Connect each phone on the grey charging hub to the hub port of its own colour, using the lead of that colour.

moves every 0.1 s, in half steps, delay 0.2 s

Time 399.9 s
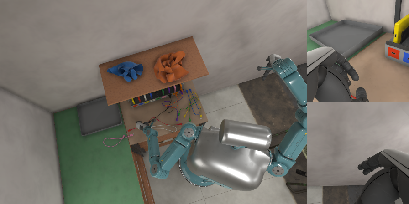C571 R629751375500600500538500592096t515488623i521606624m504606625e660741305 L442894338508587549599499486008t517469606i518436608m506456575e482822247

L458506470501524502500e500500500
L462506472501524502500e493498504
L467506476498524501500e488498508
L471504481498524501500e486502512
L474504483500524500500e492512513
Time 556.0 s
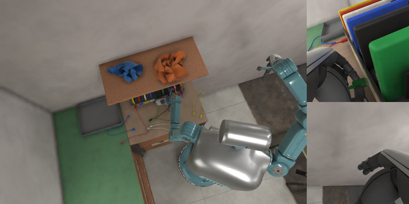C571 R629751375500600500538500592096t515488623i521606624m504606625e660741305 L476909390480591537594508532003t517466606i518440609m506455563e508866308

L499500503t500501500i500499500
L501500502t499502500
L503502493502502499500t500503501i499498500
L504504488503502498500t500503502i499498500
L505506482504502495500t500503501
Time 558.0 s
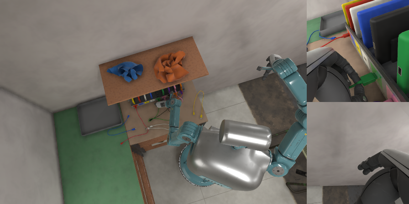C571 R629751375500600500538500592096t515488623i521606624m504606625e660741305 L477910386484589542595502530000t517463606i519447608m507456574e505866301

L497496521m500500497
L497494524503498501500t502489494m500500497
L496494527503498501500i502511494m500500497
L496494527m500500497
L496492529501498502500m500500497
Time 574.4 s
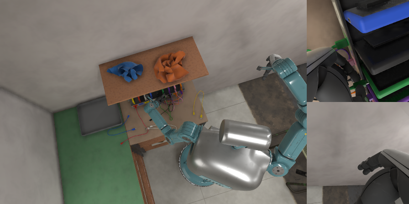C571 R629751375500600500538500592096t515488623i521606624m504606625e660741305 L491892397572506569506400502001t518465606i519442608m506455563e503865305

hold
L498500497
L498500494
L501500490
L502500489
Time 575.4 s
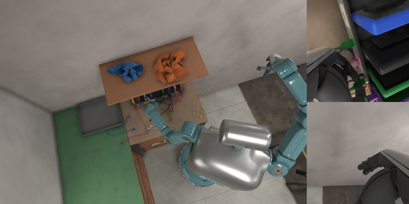C571 R629751375500600500538500592096t515488623i521606624m504606625e660741305 L490892394572506569506400502001t518465606i519443607m506455563e503865303

hold
L498500501500508500500
L498500504501516502500
L499498506501520502500
L499498506501518502500
L499498503501512502500
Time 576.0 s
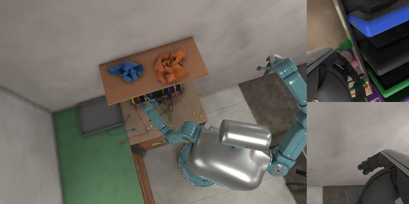C571 R629751375500600500538500592096t515488623i521606624m504606625e660741305 L490892394577506564507400501001t518465606i519443607m506455563e501864304

hold
hold
hold
L499502503
L499502506499500498500
L497500507
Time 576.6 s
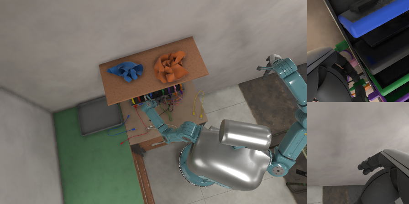C571 R629751375500600500538500592096t515488623i521606624m504606625e660741305 L491892394581506558508400500001t518465606i519443607m506455563e497863307

L499500506
L499500506
hold
L498498504
Lt501495498i500504498
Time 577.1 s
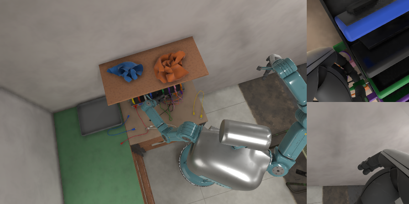C571 R629751375500600500538500592096t515488623i521606624m504606625e660741305 L490892396581506558507400500001t518466606i519443607m506455563e497862309

Lt501494498i500505498
Li501506497
Lt502493497i501507497
Lt502488494i502511494
L499500503t503483490i503515490
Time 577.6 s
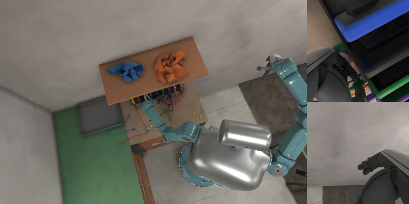C571 R629751375500600500538500592096t515488623i521606624m504606625e660741305 L490892396581506558507400500001t518465606i518442608m506455563e497862309

L499500506497500499500i504516490
L498498508493498500500t503482490
L498496511488496496500
L497496509487498492500m500500499
L497498509495500496500
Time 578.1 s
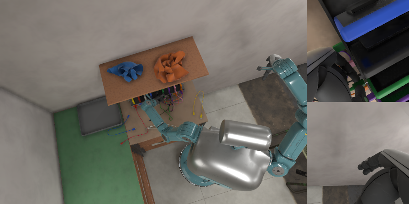C571 R629751375500600500538500592096t515488623i521606624m504606625e660741305 L490891396581508559506400505001t518465606i518443608m506455563e496862310

L497502509511500512500
L498502508513500515500
L497500507502500503500
L497498507496500493500
hold
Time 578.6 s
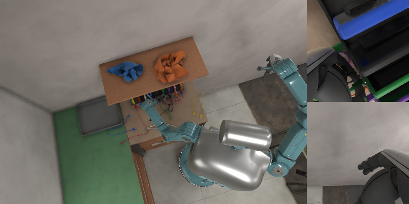C571 R629751375500600500538500592096t515488623i521606624m504606625e660741305 L490892397580510559510401503001t518464606i518443608m506455562e497862309

hold
L498500504t503487493i503513493
L498502504t501495498i501505498
L498502501t500501500i500499500
L500502500t500502500
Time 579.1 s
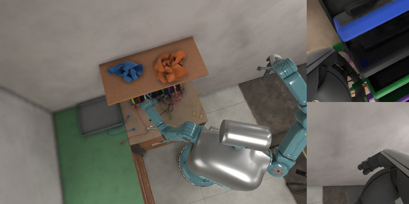C571 R629751375500600500538500592096t515488623i521606624m504606625e660741305 L490891397580508559507400505001t518464606i518443608m506455562e496862310

L501502494501496497500t500502500i500498500
L506502487502492496500t500502500i500498499
L509502482504490495500t500502500
L508502480504490495500t500501500i500499500
L507502481502492496500
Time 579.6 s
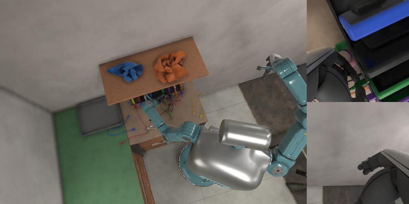C571 R629751375500600500538500592096t515488623i521606624m504606625e660741305 L491892395578506562505400504004t517467606i518440608m506455562e498863308

L506502484502492496500t500497500i500502500m500502512
Lt500495500i500505500
L502500499
Li500505500
L499500503i501505500m500499501
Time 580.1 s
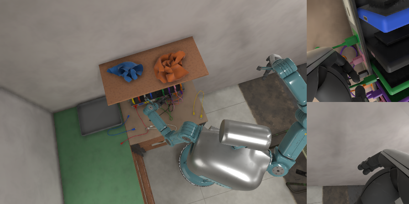C571 R629751375500600500538500592096t515488623i521606624m504606625e660741305 L492892391574503567502400502000t517465606i518442608m506457573e503865302

L499500503t500499500i501505500
L501500504t500498500i501505499
L499498506t500497500i500500499
L497496509t501499499i500503498
L496496512t501497498i500505498m500500498
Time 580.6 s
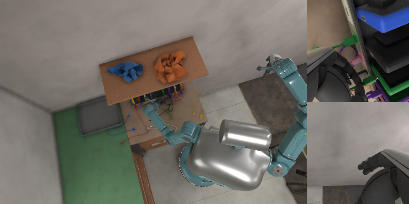C571 R629751375500600500538500592096t515488623i521606624m504606625e660741305 L492892392574503567502400502000t517463607i519447608m506456574e502865303

L496496512t501497498m500500497
L496494515500500500500t501496498i501506497m500500497
L495494518m500500497
L493494519497498499500t501495497i501507496m500500497
L491494523t501494497m500500497
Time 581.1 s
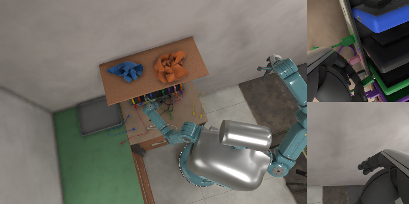C571 R629751375500600500538500592096t515488623i521606624m504606625e660741305 L492892393575503566501400503000t517462606i519447609m506456571e502865304

L491492526498500501500i502508495m500500497
L487492528500500500500t502493496
L487492531500498500500
L483490533501498502500t502493496i501510494m500500499
hold
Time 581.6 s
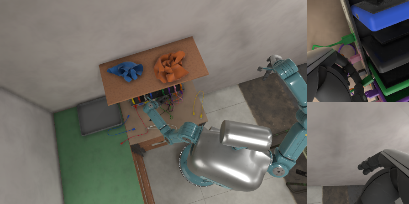C571 R629751374500600500538500592096t515488623i521606624m504606625e660741305 L493892394575504566499400507000t517461605i520446609m506456567e501864306

L480488531504498502500t501495497i501511493m500499498
Lt502495498i502512493
L480490528t503494497
Li503513492m500500498
Lt502494496i502514491
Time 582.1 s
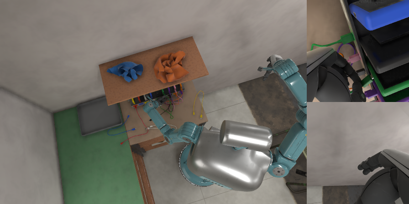C571 R629751374500600500538500592096t515488623i521606624m504606625e660741305 L493892394575505566499400509000t517457604i519446609m506455565e501864307

L476488526t503493496i503515490
Lt503493496i503515491m500500499
L475490524
L474490522
L472488519t502493496i504516488
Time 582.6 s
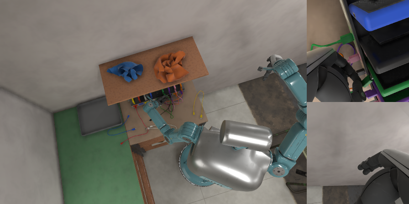C571 R629751375500600500538500592096t515488623i521606624m504606625e660741305 L493892395575505566499400509000t518455604i518445611m507455563e501864307

L470488516
L490502499t501495499i504517487
L498498497i504514489
L498498497i503514489
L494500499t500500503i502511492m500499498
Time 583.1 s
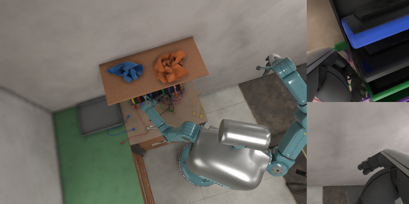C571 R628751375500600500538500592096t515488623i521606624m504606625e660741305 L489890397574504567500400507000t518453600i519447610m507455563e498863308

Lt500504505i502507495m500499497
L500500500t499505506i500505496m500500499
Lt499505505m500501503
Li500505495m500501505
Lm500501505
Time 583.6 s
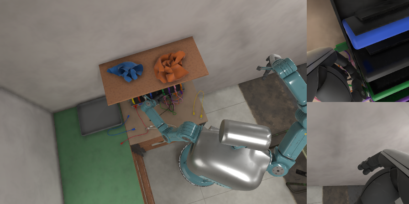C571 R629751375500600500538500592096t515488623i521606624m504606625e660741305 L488890397574505567500400506000t518455602i519446611m507455561e498863308

hold
Lm500500502
hold
Lm500500501
hold
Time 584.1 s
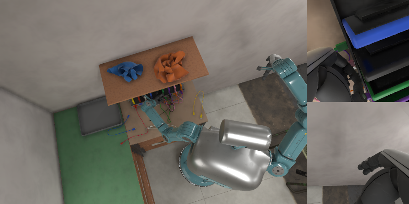C571 R629751375500600500538500592096t515488623i521606624m504606625e660741305 L488890397574505567500400506000t518459605i519448609m507456567e498863308

L500498493t500501501i500501498m500500502
L500494486t500506502i499495499
L502490477499500503500t500509502i499491499m500499504
L502486470502500506500t500509502i499491500
L503482464499502517500t500505500m500500502
L505482461496506534500m499500502
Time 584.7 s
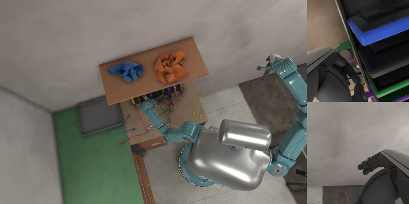C571 R629751375500600500538500592096t515488623i521606624m504606625e660741305 L488889394574505567501400507000t518463606i519444608m507456569e499863306

L508482461493508550500i500499500
L508480458492510560500m500500502
L508478458493512565500e479484437
L511480459494512567500m500501501e472478437
L512488468494510567500m500501501e479482451
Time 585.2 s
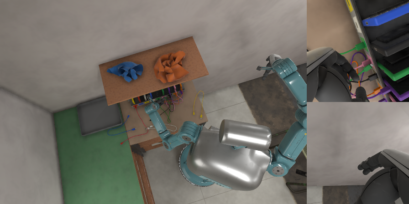C571 R629751375500600500538500592096t515488623i521606624m504606625e660741305 L489885384571533563535407510006t518468606i518438608m506456573e499863294

L513496479494508567500
L516504492494506567500
L516510499494504567500e510504501
L514514500495504568500e516510509
L514514500494502567500e513510513
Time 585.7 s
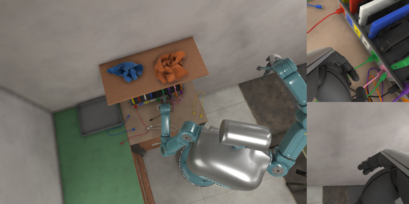C571 R629751375500600500538500592096t515488623i521606624m504606625e660741305 L492885376542573554583445509006t518468606i518438608m506457574e495860283

L513510501495502557500e506508516
L509508503497502543500e503504515
L506506501498500526500
L502502499499500510500
hold
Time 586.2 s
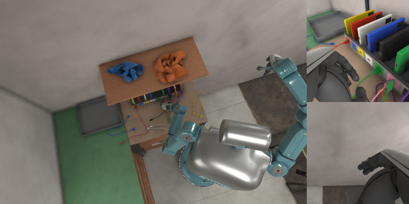C571 R629751375500600500538500592096t515488623i521606624m504606625e660741305 L494888376500587550600495508006t518468606i518438608m506457574e497862286

hold
L498500501500500500500
L498502504503496501500
L491510508511488498500
L485518513518476495500
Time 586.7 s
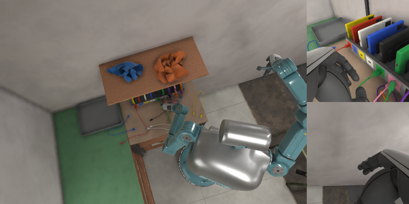C571 R629751375500600500538500592096t515488623i521606624m504606625e660741305 L494889376496587550600500508006t518468606i518438608m506457574e497862287

L476528518528462495500e517508510
L472534523534456497500e516510520
L473534528535458498500e513510527
L481532529529466500500e511508534
L493526533518480502500e510506539
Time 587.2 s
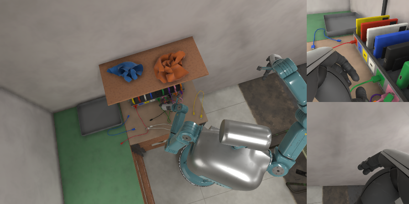C571 R629751375500600500538500592096t515488623i521606624m504606625e660741305 L488894381484576563595493532006t518468606i518438608m506457574e502864289

L503522537e514508539
L510518537501498502500e516508538
L515516533e515506533
L518512524
L520508515
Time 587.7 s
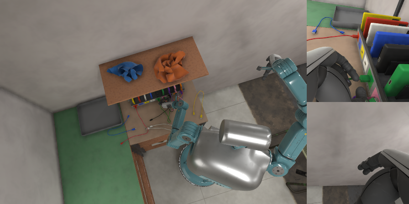C571 R629751375500600500538500592096t515488623i521606624m504606625e660741305 L487900391472566570588489546006t518468606i518438608m506457574e506866300

L517506508
L512504504
hold
hold
hold
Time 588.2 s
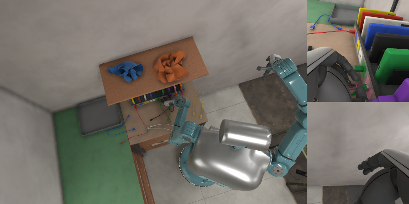C571 R629751375500600500538500592096t515488623i521606624m504606625e660741305 L491902394473566570588489546006t518468606i518438608m506457574e509867303

L501504502498498501500
L501508504
L499512506497496502500
L497512507496496505500
L497512507496496505500
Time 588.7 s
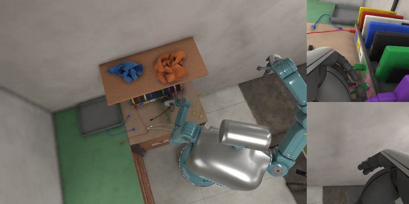C571 R629751375500600500538500592096t515488623i521606624m504606625e660741305 L491903394472567569588489547006t518468606i518438608m506457574e510867304

L499512506495498503500t500497500i500503500
L501508504t500495500i501505500
L499506503
Li501505500
L500504500t500500499i500502499
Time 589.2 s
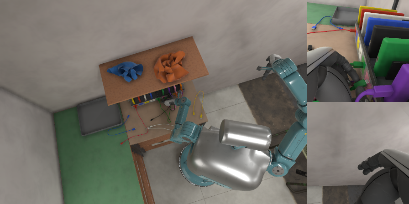C571 R629751375500600500538500592096t515488623i521606624m504606625e660741305 L490906395469568566587493549002t518466606i518440608m506457574e511867306

Lt500497497i500506497m500500497
Lt501492496i501509495
Lt501492496m500500497
Lt501492496m500500497
Li502509495m500500497
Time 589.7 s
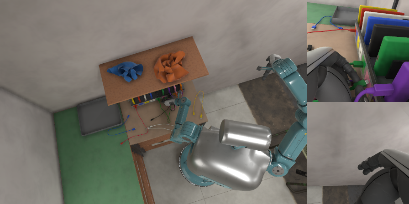C571 R629751375500600500538500592096t515488623i521606624m504606625e660741305 L490906395469568566587493549001t518465606i518442608m506457572e511867306

L498500501t501491496m500500497
L499498498m500500497
L495494496t500493497i501508496m500500497
L492490491502500499500t500496498i500505497m500500497
L488486489502500496500i500505498m500500497
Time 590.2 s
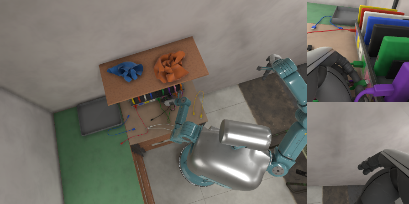C571 R629751375500600500538500592096t515488623i521606624m504606625e660741305 L490906395469568566587493549001t518465606i519442608m506456568e511867306

L484484487504502495500m500499498
L482482483505504489500
L483482482507508481500e467490462
L484482480507512474500e459486453
L487482477508516466500
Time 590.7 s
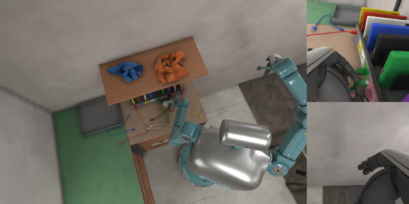C571 R629751375500600500538500592096t515488623i521606624m504606625e660741305 L487903392473568568587488547001t518465606i518442609m506456564e507867301

L488482479508518466500
L492484484505514472500
L496490491503508483500
L499496496502504492500
hold
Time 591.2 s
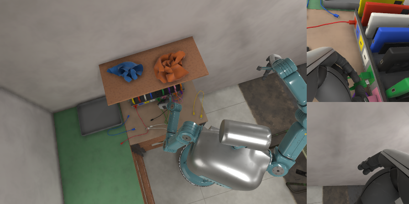C571 R629751375500600500538500592096t515488623i521606624m504606625e660741305 L485898387502567574585460534001t518465606i518443609m506456564e497862288

hold
hold
L500500500502504489500
L502498499505508475500
L503494498508514461500e469480475
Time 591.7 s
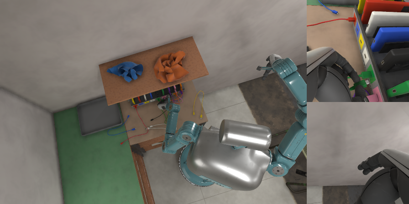C571 R629751375500600500538500592096t515488623i521606624m504606625e660741305 L485898386505566575585458532001t518465606i518443609m506456564e497862287

L503492498512518449500
L504490499511518442500i501505497
L506492501509518438500t500495498i501506497m500499499
L508492504509516438500t501494497i502507496
L509494511512514439500t501493497
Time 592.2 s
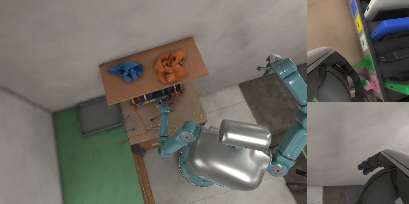C571 R629751375500600500538500592096t515488623i521606624m504606625e660741305 L488895386544548576559421516001t517465606i518443608m506455564e488855281

L510494515512512439500t501494497
L511494519510512440500t501493497
L509494518508510451500t501496498i500505497
L509496513505506465500t501496499
L504498507502502482500
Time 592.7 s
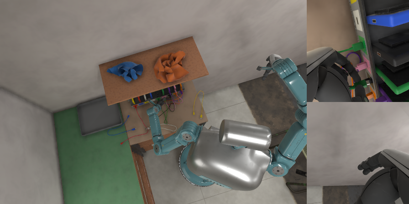C571 R629751375500600500538500592096t515488623i521606624m504606625e660741305 L491892390566514574516401504001t518465606i520443609m506455563e484854284

Li500504498
hold
hold
hold
hold
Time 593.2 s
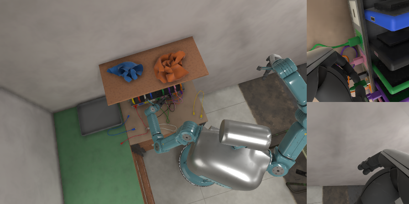C571 R629751375500600500538500592096t515488623i521606624m504606625e660741305 L491892391568505573505400502001t518465606i518443609m506455563e484855288

hold
L499500503502498499500
L499500506503498498500
L497500509505496497500
L495500511505494497500
L495500511503494498500
L496502508503494498500
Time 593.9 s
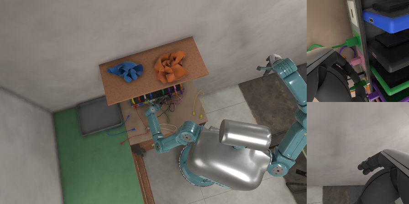C571 R629751375500600500538500592096t515488623i521606624m504606625e660741305 L491892393566501575503400499001t518465606i518443609m506455563e486856288

L496502508503494498500
L497500509503496498500
L497498509
L497500507
L498500504
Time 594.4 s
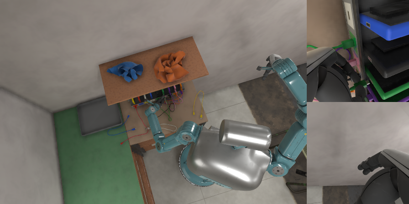C571 R629751375500600500538500592096t515488623i521606624m504606625e660741305 L490892395564498577501400497001t518465606i518443609m506455563e487857289

L499500503
L499500503
L499500503
Lt500495498i501505497
Li501506497
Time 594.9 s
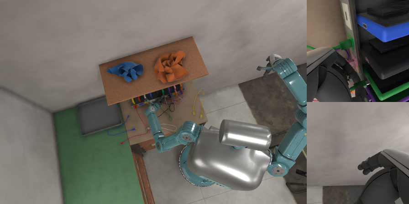C571 R629751375500600500538500592096t515488623i521606624m504606625e660741305 L489892396564498577501400497001t518465606i518443609m506455563e487857290

Lt501494497
Lt501490495i502510494m500501501
L499498503t502485491i503515490
L499498506499500498500t503482490i504517489
L497498507496502498500m500500499
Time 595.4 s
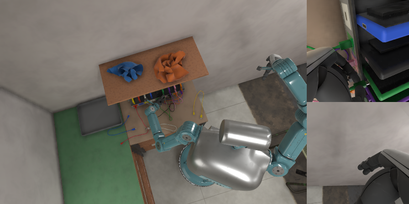C571 R629751375500600500538500592096t515488623i521606624m504606625e660741305 L489892396564498577501400497001t517465606i518442609m506455564e487857290

L497496507492502496500t503482490
L499496506491502489500i504518488
L499496506497500495500
L498500508511500512500
L498500508513500515500
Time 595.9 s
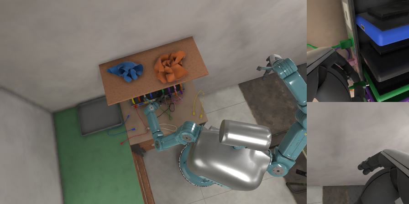C571 R629751375500600500538500592096t515488623i521606624m504606625e660741305 L489891396564499577497400502001t516464606i518442609m507455563e485856292

L499498506502500503500
L499498506496500493500
L499498506
L499498506499500498500
hold
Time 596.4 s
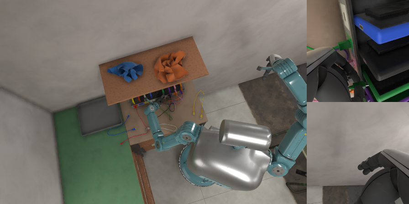C571 R629751375500600500538500592096t515488623i521606624m504606625e660741305 L489892396564499577500400499001t516464606i518442609m507455563e486856292

L499498506
hold
L500498507499496496500
L500496507497494492500
L500494507484494498500
L498492508476498507500
L498494508489500505500
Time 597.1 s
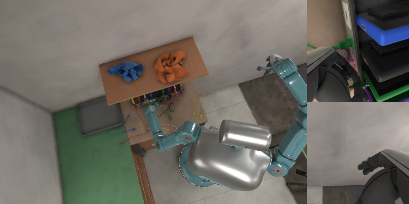C571 R629751375500600500538500592096t515488623i521606624m504606625e660741305 L489891396562499578497400501001t516464606i518442609m507455563e485856292

L498498508504500499500
L500500507508500497500
hold
hold
hold
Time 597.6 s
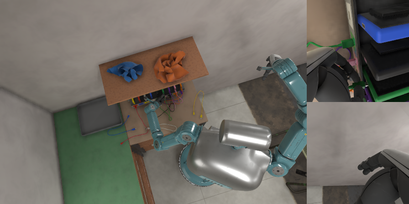C571 R629751375500600500538500592096t515488623i521606624m504606625e660741305 L489891396562504578498400507001t515464606i518442609m507455563e484855292

hold
L498496508490498492500
L498494508482496488500
L498496508493498500500
L499498510510500515500t506483490
